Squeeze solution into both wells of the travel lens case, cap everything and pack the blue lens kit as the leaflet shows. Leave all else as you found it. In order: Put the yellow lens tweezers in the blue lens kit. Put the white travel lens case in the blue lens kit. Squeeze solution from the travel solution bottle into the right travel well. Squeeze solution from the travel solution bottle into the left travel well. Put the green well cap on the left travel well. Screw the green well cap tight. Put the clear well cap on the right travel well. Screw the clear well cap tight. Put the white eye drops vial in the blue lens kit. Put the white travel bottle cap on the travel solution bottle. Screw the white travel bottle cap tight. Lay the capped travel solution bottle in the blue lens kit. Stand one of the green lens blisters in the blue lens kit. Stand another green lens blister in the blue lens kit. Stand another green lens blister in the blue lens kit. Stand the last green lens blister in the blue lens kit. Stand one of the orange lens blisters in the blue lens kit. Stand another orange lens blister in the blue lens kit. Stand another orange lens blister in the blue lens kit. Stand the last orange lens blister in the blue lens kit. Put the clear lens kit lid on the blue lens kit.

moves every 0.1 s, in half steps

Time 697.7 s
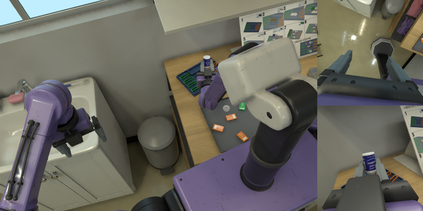C555 R525724461507503600600500493030e545645384 L426658331500600500592500539094e405643260

hold
hold
hold
hold
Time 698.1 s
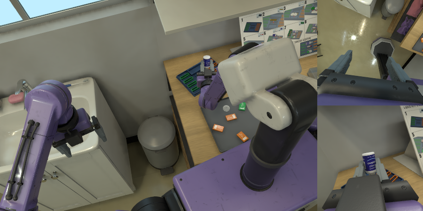C555 R525724461507503600600500493030e545645384 L426658331500600500592500539094e405643260

hold
hold
hold
hold
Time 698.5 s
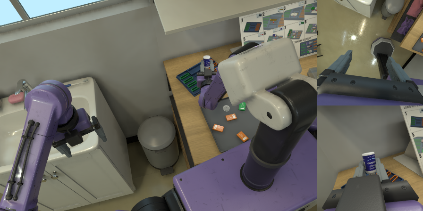C555 R525724461507503600600500493030e545645384 L426658331500600500592500539094e405643260

hold
hold
hold
hold
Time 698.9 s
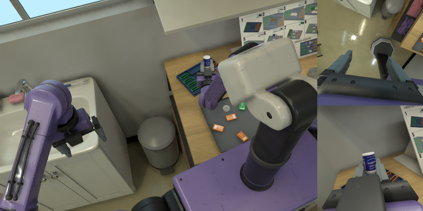C555 R525724461507503600600500493030e545645384 L426658331500600500592500539094e405643260

hold
hold
hold
hold
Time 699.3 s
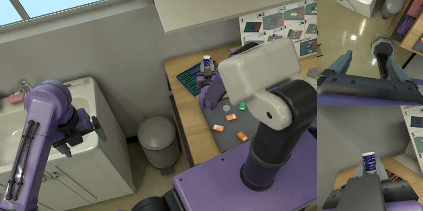C555 R525724461507503600600500493030e545645384 L426658331500600500592500539094e405643260

hold
hold
hold
hold
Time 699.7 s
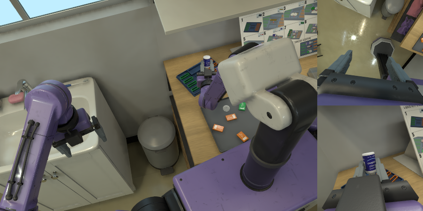C555 R525724461507503600600500493030e545645384 L426658331500600500592500539094e405643260

hold
hold
hold
hold
